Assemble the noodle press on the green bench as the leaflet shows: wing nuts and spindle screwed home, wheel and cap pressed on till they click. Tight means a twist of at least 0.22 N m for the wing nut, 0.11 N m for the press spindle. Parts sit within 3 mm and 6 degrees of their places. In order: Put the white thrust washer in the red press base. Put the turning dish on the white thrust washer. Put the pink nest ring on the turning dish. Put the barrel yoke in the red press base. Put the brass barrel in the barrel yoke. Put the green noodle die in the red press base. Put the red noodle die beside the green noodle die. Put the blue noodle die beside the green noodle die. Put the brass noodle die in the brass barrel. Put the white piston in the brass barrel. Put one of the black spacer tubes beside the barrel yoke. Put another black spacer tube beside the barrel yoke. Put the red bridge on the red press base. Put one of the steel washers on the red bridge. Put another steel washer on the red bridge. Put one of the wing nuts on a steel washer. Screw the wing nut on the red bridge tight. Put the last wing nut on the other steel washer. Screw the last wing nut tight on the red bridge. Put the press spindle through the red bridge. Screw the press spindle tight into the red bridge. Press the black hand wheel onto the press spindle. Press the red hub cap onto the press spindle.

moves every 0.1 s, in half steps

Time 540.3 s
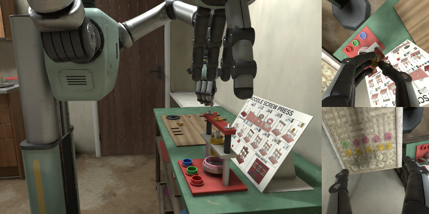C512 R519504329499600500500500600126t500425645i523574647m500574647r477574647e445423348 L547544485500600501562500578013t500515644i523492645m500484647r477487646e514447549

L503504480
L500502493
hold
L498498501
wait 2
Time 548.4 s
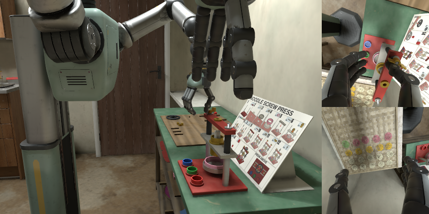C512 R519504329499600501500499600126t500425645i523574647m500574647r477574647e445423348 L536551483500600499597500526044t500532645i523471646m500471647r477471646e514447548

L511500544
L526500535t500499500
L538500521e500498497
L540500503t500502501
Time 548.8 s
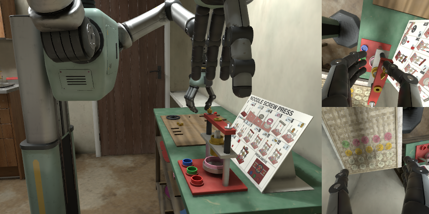C512 R519504330499600500499500600126t500425645i523574647m500574647r477574647e445423348 L541551490500600500596500526039t500527644i523471646m500471647r477471646e513447552

L535498484t500503501
L524500472t500504500
L511498464t500504500
L492498463
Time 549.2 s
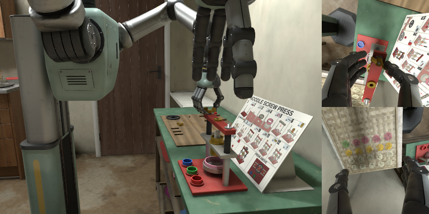C512 R519504330499600500499500600126t500425645i523574647m500574647r477574647e445423348 L547551485500600500596500527042t500530645i523471646m500471647r477471646e516448546

L478500467t500502500
L466500478
L458498494
L458498511t500498500
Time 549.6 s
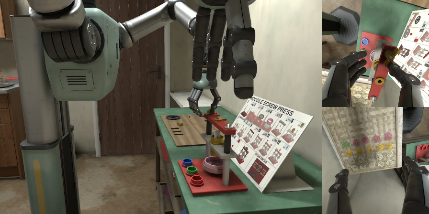C512 R519504329499600500500500600126t500425645i523574647m500574647r477574647e445423348 L541551479500600500596500527046t500535645i523471646m500471647r477471646e516448544

L464500525t500496500
L478500537t500495500
L492500546
L509500546t500497500e490496523
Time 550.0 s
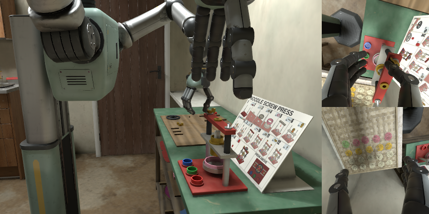C512 R518504329499600501500499600126t500425645i523574647m500574647r477574647e445423348 L536551484500600499597500526043t500531645i523471646m500471647r477471646e514447550

L526500538t500499500
L536500521
L539500506t500502500
L531500492t500503500
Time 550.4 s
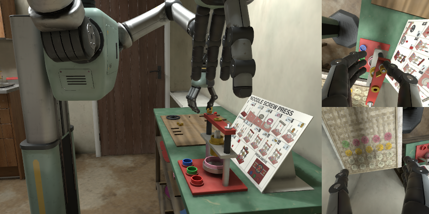C512 R519504330499600500499500600126t500425645i523574647m500574647r477574647e445423348 L543551490500600500596500527039t500528645i523471646m500471647r477471646e514447552

L521500484
L511500484t500504500
L503498488
L501498494
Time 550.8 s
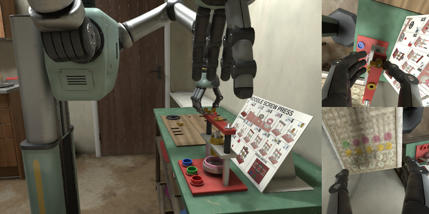C512 R519504330499600500500500600126t500425645i523574647m500574647r477574647e445423348 L546552487500600500596500527042t500530645i523471646m500471647r477471646e515448548

Lt500502500
hold
L497498500
hold
